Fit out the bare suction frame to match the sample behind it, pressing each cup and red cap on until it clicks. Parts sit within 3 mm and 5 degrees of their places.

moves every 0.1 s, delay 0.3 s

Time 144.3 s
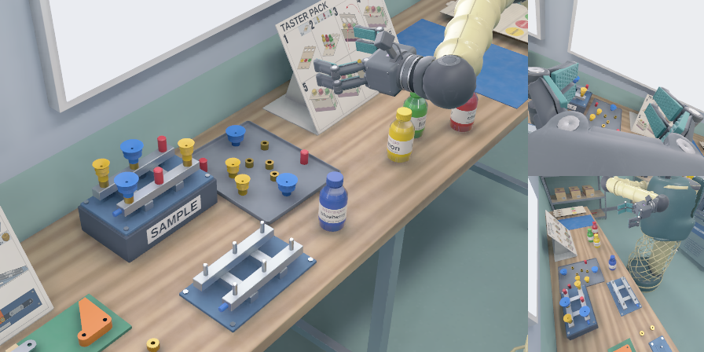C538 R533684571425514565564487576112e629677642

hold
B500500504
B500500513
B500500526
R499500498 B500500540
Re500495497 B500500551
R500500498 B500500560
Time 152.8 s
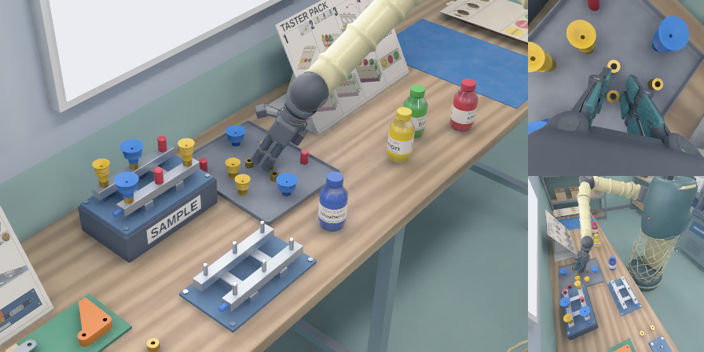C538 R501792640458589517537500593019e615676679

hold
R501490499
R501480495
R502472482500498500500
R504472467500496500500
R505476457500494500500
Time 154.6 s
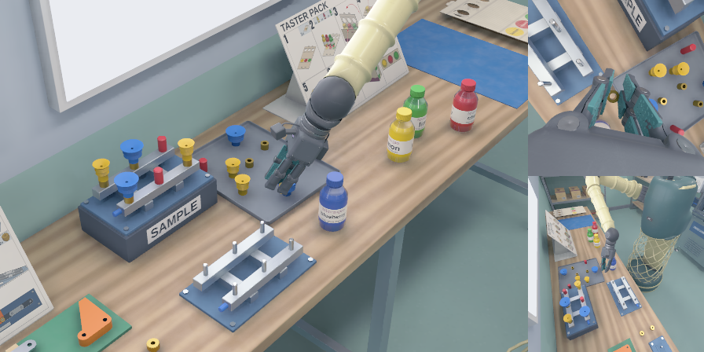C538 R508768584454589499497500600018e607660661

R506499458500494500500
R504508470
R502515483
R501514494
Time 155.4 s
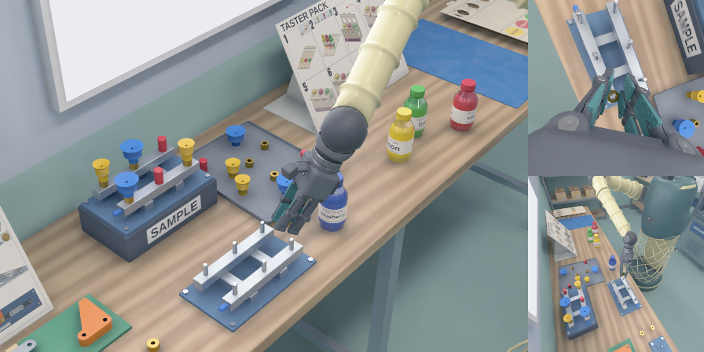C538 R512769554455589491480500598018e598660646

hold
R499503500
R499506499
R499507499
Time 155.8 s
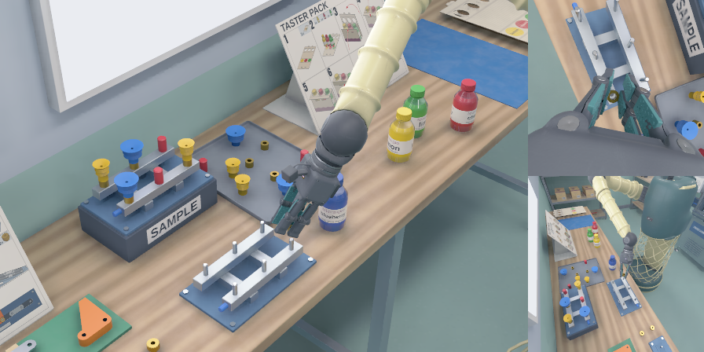C538 R512770554455589491480500598018e597661646

R499505500
R500505500
R500506500
R500506499
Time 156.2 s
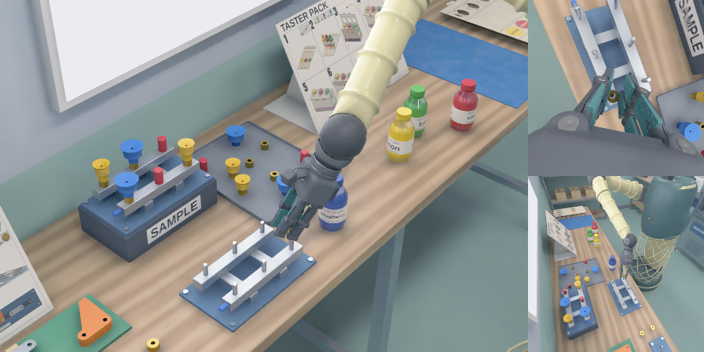C538 R511773553456589491480500598018e596662645

R500504499
hold
R500500500
hold
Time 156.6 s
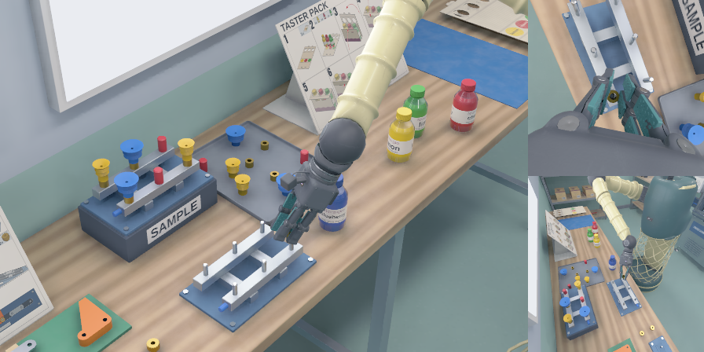C538 R511775553455589491480500598018e596664645

hold
R500504500
R500508500
R500511500
R500511499
R500508500
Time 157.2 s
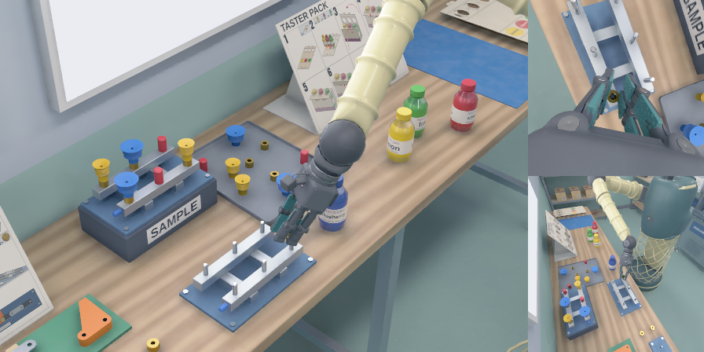C538 R511776553455589491480500598018e595664645

R500505500
hold
hold
R500501500500500500516
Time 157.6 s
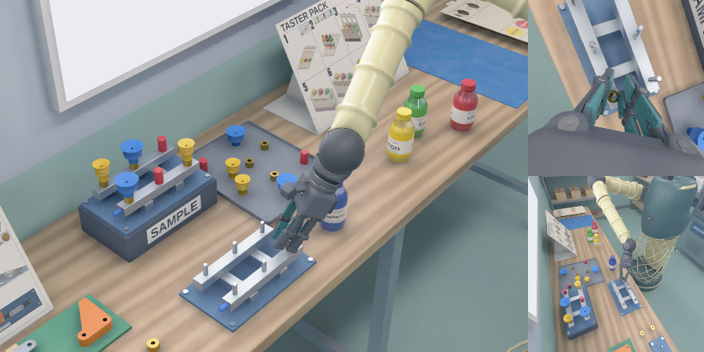C538 R511781553455589491480500598018e594667644

R500500500
hold
R500499500
hold
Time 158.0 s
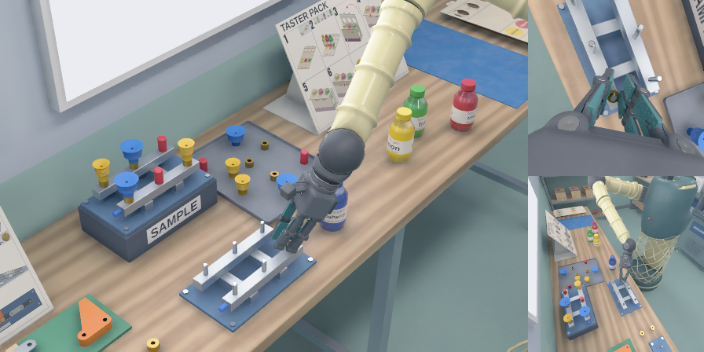C538 R511781553455589491480500598022e594667644

hold
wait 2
R501489500
R500478501
R499465506
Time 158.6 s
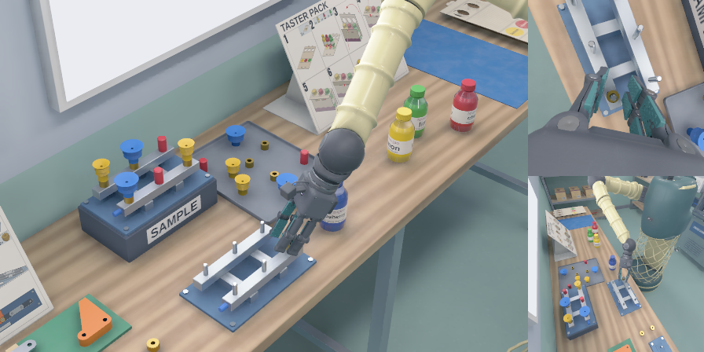C538 R511781553455589491480500598035e594667644

R499460514500501500503
R496468531500503500500
R494483544500504500500
R493496551500505500500
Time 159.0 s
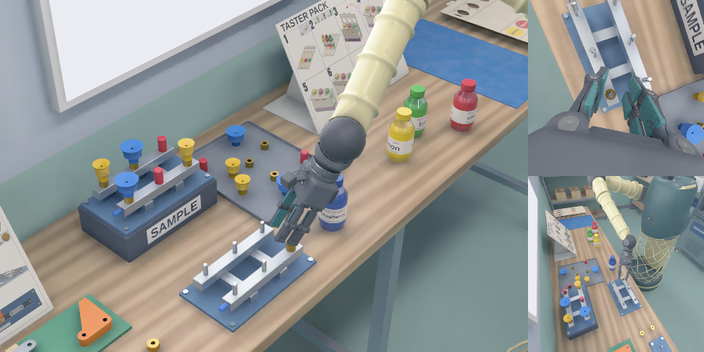C538 R511772554455589491480500598035e597662646

R493503552500505500500
R494507552500506500500
R494508551500506500500
R493509552500506500500e515511526
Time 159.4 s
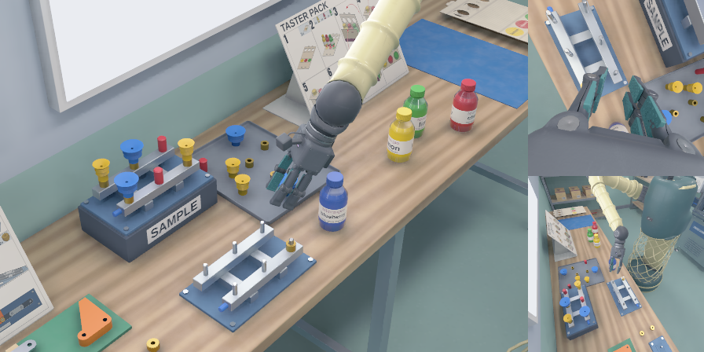C538 R509763572454589493486500599038e605657657

R493509552500507500500
R494510553501507500500
R494509551501506501500
R493508550500506501500
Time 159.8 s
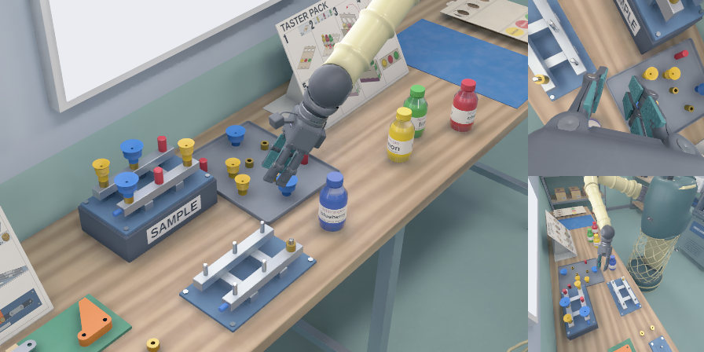C538 R506766594454589497494501600038e612661668

R493509551500506500500
R493510551500506500500
R493509551501506501500
R494510551501505501500
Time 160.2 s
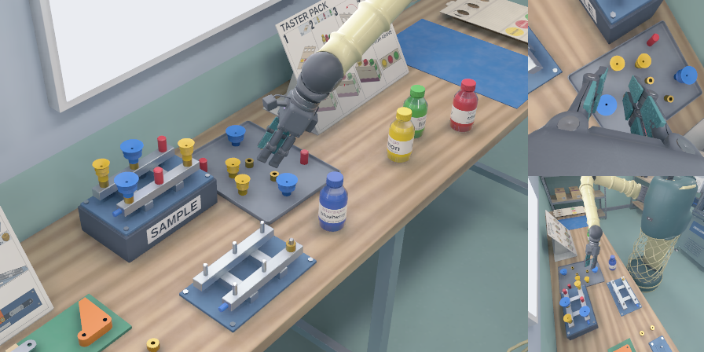C538 R503770618454589502504500600038e618665678

R494511551500505500500
R494514547500504500500
R494516540
R496518529
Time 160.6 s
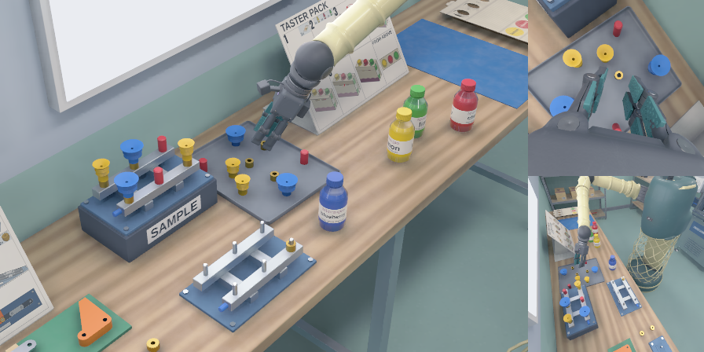C538 R501775640453588506512500599038e624670685

R498520517500501500500
R499516507
R500510501
R501504500
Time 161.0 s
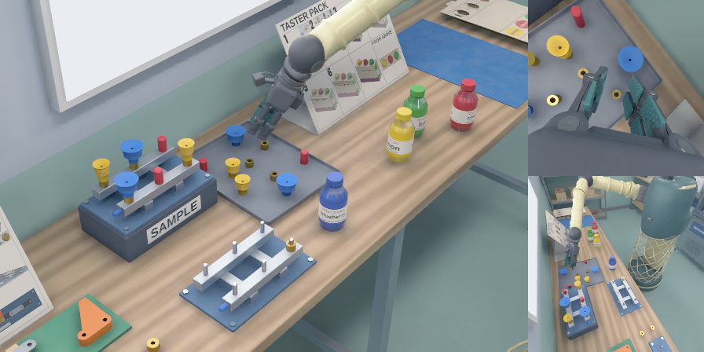C538 R498782658454589507516500599038e626676689

hold
R500500499
R499500499
R499500499500500500494
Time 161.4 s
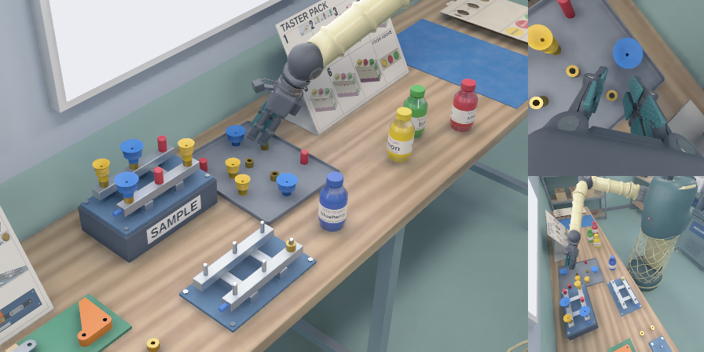C538 R498787660454589507517500599038e625679689

R500503499
R501507499
R500509500
R499508500
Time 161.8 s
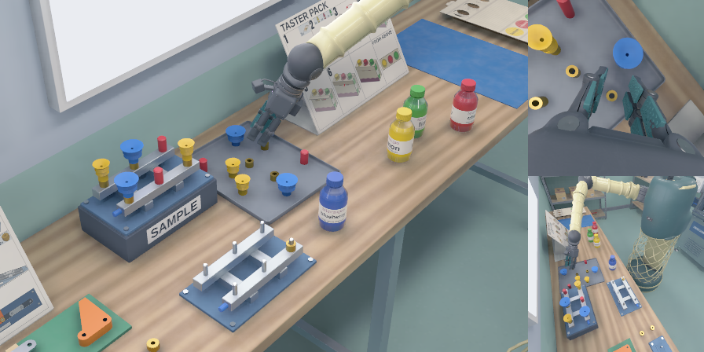C538 R498787660454588507517500599037e625679689

R500507499
R501505499
R501503499
hold
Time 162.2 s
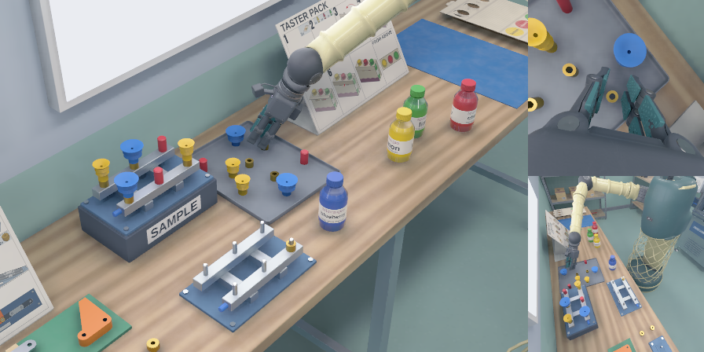C538 R498791660454588507517500599032e624681689

hold
R500499500500500500468
hold
hold
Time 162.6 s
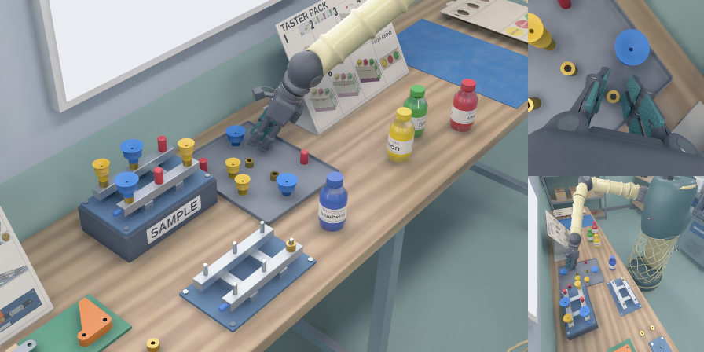C538 R498792660454588507517500599032e624682689

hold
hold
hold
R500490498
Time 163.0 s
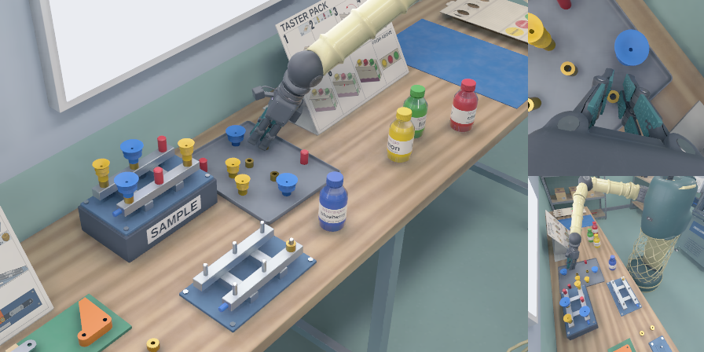C538 R498792660454588507517500599019e624682689

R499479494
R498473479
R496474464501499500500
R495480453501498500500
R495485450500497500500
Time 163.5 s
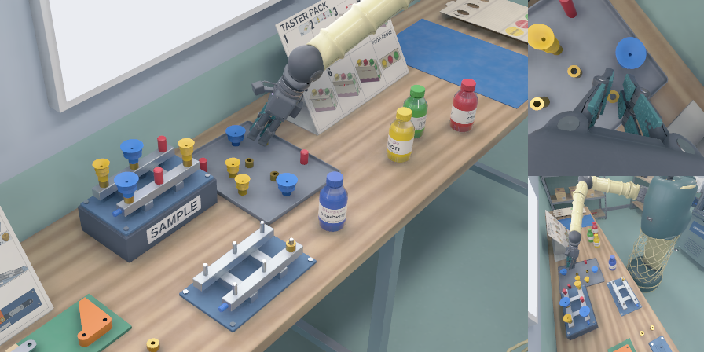C538 R498787658454588507517501599019e625679689

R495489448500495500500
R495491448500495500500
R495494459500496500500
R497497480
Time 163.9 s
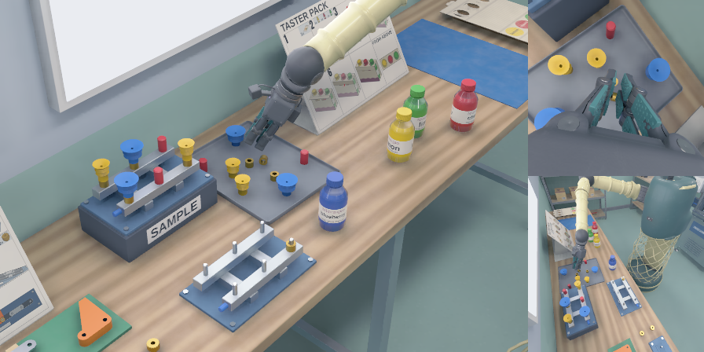C538 R496778638453588506513500599001e620672682

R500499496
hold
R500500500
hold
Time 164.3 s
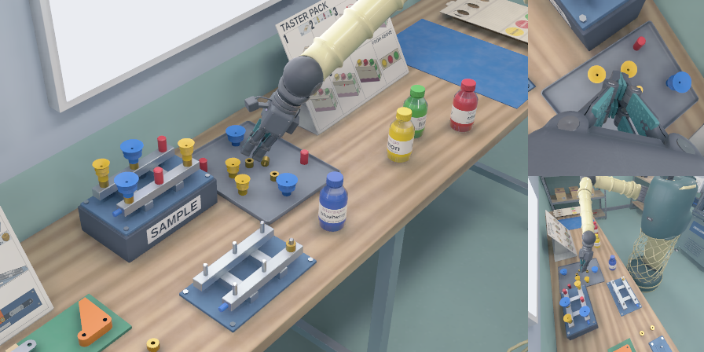C538 R494776624453588504508499600000e614670675

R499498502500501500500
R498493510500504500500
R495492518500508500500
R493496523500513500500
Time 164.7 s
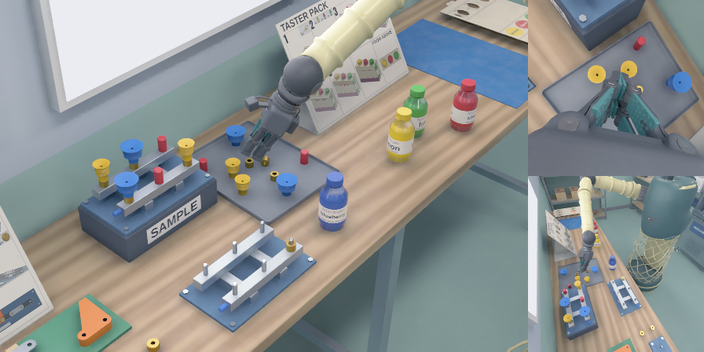C538 R494776624453588504508500600000e614670675

R492502525500517500532
R492506524500519500500
R493509522501518500500
R495513518501516500500
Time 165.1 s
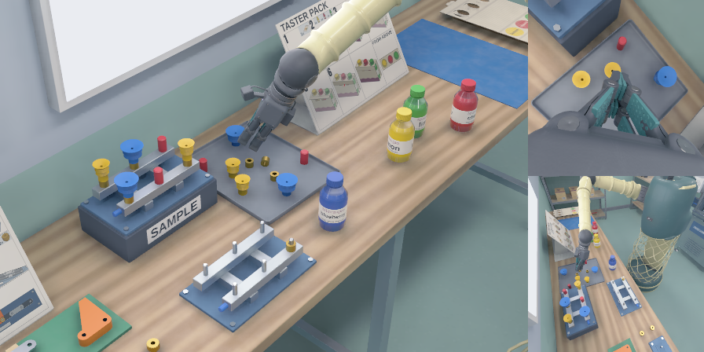C538 R492774632454588511523500597000e614669675

R496515513500513500500
R498514507500507500500
R500509502
hold
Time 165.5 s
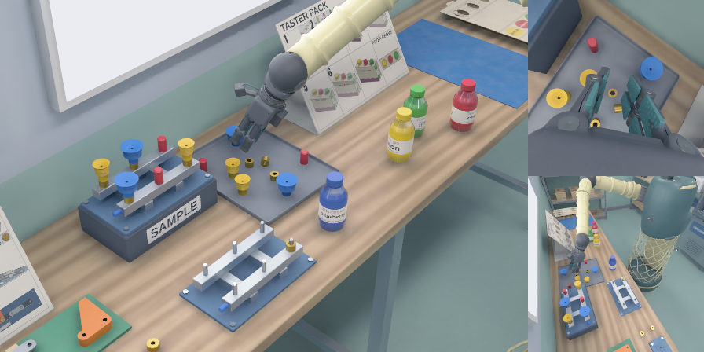C538 R489779641459588522547500588032e610671672

R500500499
hold
hold
R501503499
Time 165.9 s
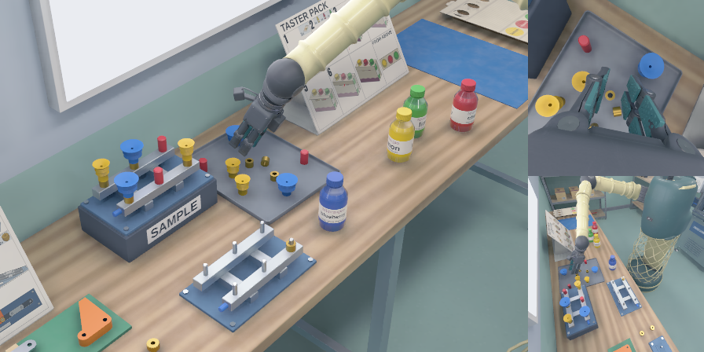C538 R489782643460588523550500586032e609673671

R501508497
R500515498
R500520499
R500519500
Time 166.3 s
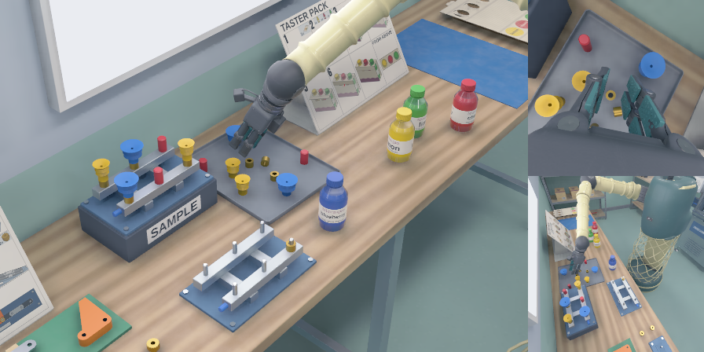C538 R489784642460588523550500586032e609674671

R500513500
R500505500
R501502499
hold
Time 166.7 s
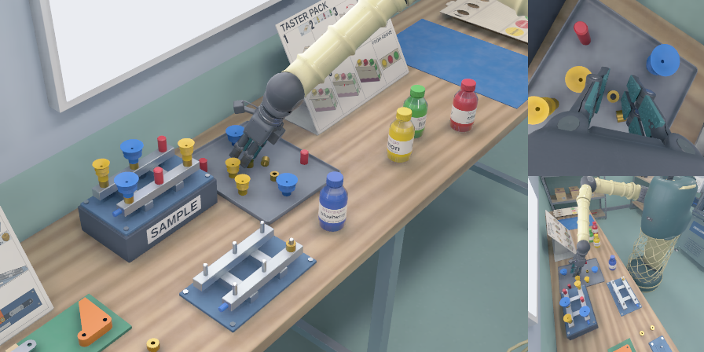C538 R489791642460588524550500586032e607678670

R500500500500500500468
R500499500
hold
hold
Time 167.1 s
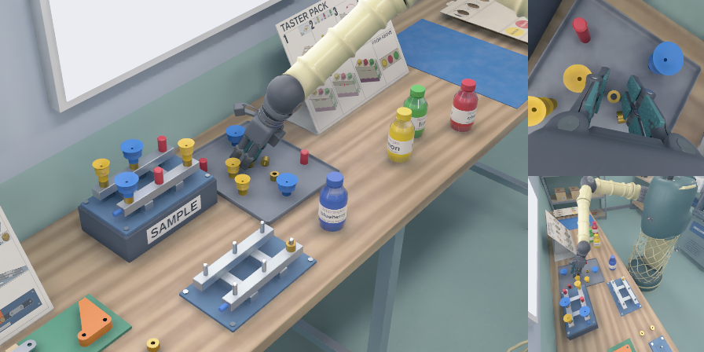C538 R489792642460588523550500586032e606679670

hold
hold
R500489499
R500477495
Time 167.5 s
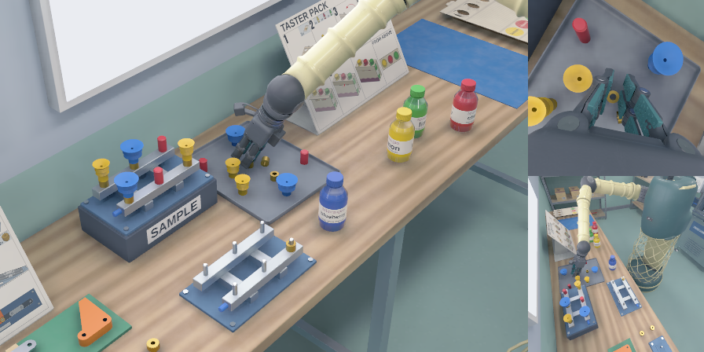C538 R489792642460588523550500586019e606679670

R499468481500499500500
R499468466500497500500
R498475454501494500500
R497481448501492500500
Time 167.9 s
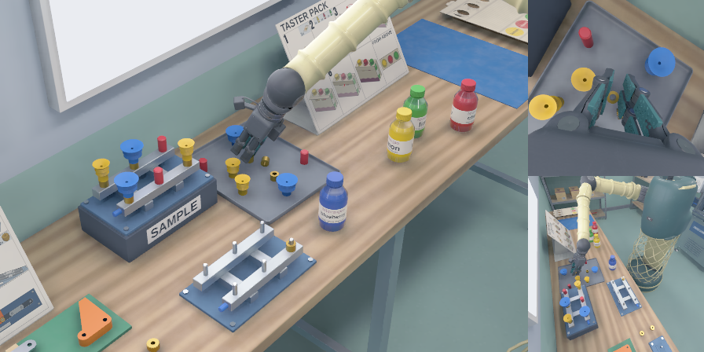C538 R489786640459588523550500587019e607676670

R497487446500490500500
R497490445499488500500
R497491444499487500500
R497491444500487500500
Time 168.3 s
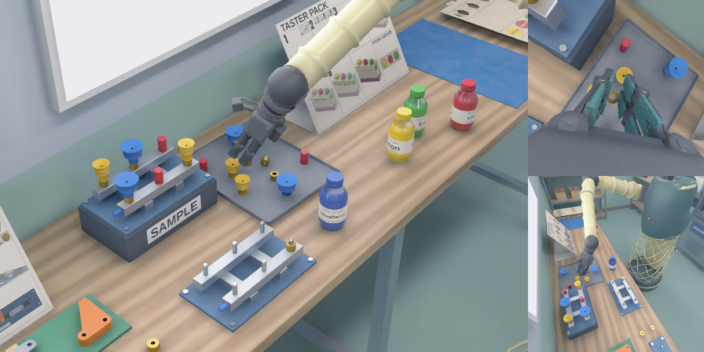C538 R488776620457588520541499591018e605668663

R498491445500487500500
R498492444500487500500
R498492444500486500500
R498492445500486500500
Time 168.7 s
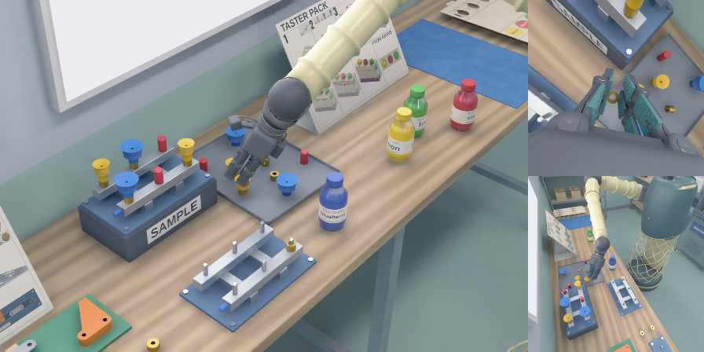C538 R487772596454588511523500597018e600667655

R497491445499487500500
R497491445499487500500
R497492445500487500500
R498492445500488500500
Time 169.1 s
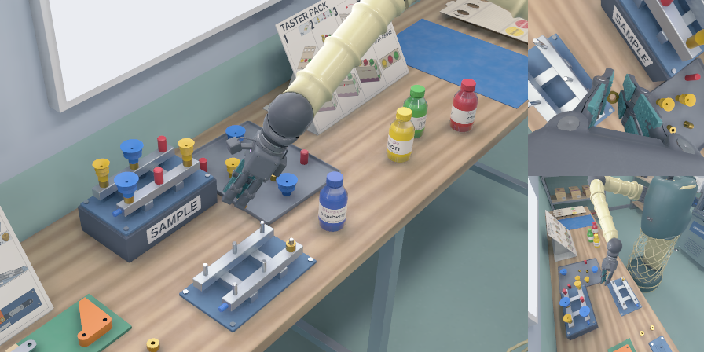C538 R486768571453588502503499600018e594666644

R498492444499489500500
R498494444499490500500
R498497448500492501500
R498501452500494501500
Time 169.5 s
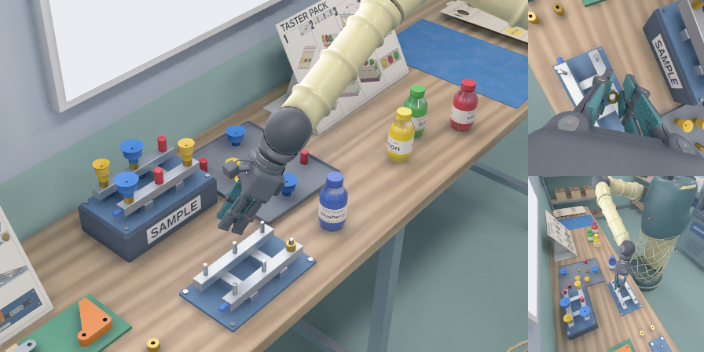C538 R484764547454589493485499599018e589668633

R499509465
R499516478
R499516490
R500510498
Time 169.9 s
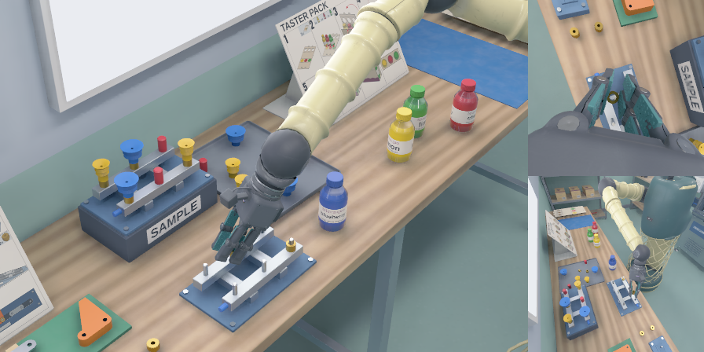C538 R483764525455588488474500597018e584672619

R501504500
hold
R500500500
hold
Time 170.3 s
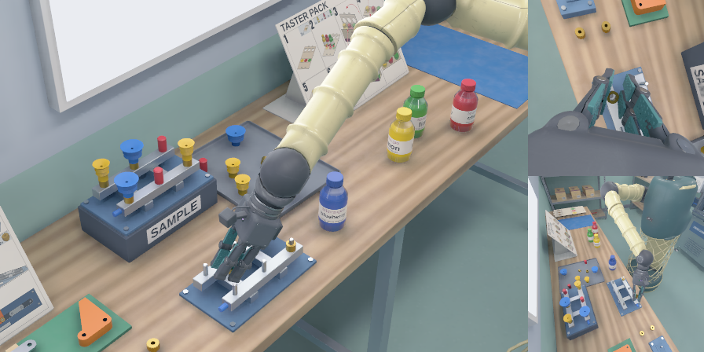C538 R483770521455588488474500597018e582676614

R500501500
R500503500
R500506499
R500506499
R500505500
R500505500
